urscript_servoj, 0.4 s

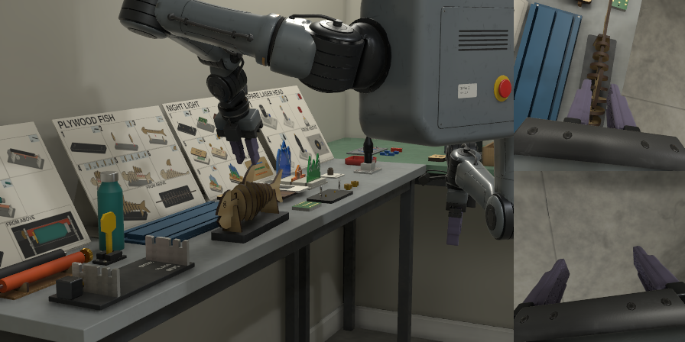R joints -10 -4 29 118 15 -103 99, 324 -431 812, 9 -1 -100, 60 -80 6, 94. L joints 111 40 -117 113 -42 3 -76, 509 79 1035, 24 -44 -87, -87 -49 1, 25. Torso joints 516. Base. Camera -1063 1220 1321, 79 -59 -16, -60 -80 -1
servoj([-0.1705, -0.0662, 0.5133, 2.0601, 0.2640, -1.8044, 1.7250]) # right
rq_move(0) # right
servoj([1.9338, 0.6960, -2.0358, 1.9732, -0.7413, 0.0596, -1.3266]) # left
rq_move(186) # left
set_torso([0.516])
set_base([0.000, 0.000, 0.0000])

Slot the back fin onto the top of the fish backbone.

servoj([-0.1703, -0.0651, 0.5133, 2.0608, 0.2639, -1.8057, 1.7255]) # right
servoj([2.0773, 0.7943, -1.9728, 2.0432, -0.8638, 0.1908, -1.2891]) # left
rq_move(1) # left
set_base([0.000, 0.000, 0.0001])
